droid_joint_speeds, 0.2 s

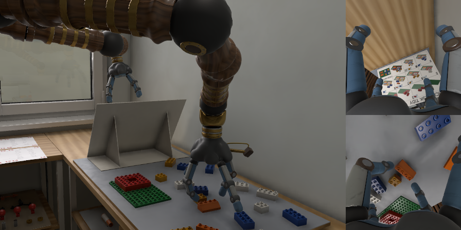R joints 53 85 -117 103 78 -65 -121, 634 -305 59, 0 0 -100, -99 10 0, 72, tips 0 -46 179, 146 0 158, 0 45 179, -146 0 158. L joints -6 81 85 78 -70 -104 132, 725 555 253, 10 -23 -97, 92 38 0, 195, tips 0 110 179, 110 0 179, 0 -110 179, -110 0 179. Torso joints 366. Base. Camera 33 -1056 469, 52 84 -18, 85 -52 2

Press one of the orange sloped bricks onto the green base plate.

[0.00, -0.10, -0.07, -0.07, -0.10, 0.05, -0.01, 0.64, 0.000, 0.000, 0.000, 0.000, 0.000, 0.000, 0.000, 0.000, 0.000, 0.000, 0.000, 0.000, 0.00, 0.00, 0.00, 0.00, 0.00, 0.00, 0.00, 0.00, 0.000, 0.000, 0.000, 0.000, 0.000, 0.000, 0.000, 0.000, 0.000, 0.000, 0.000, 0.000, 0.001, 0.000, 0.000, 0.00]
